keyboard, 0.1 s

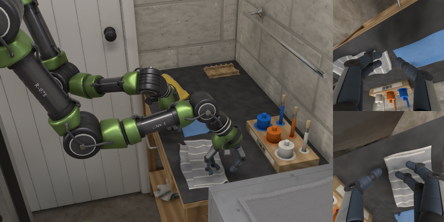R 146 799 935, -1 100 -1, -100 -1 3, 40, tips 0 -23 145, 12 46 146, -12 22 147. L 3 777 1160, 27 96 0, 32 -9 94, 28, tips 0 23 145, 12 -22 146, -12 -22 147. Base. Camera 1649, -2 53 85, 100 5 0

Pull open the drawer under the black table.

L> a6 w2 q4 l1
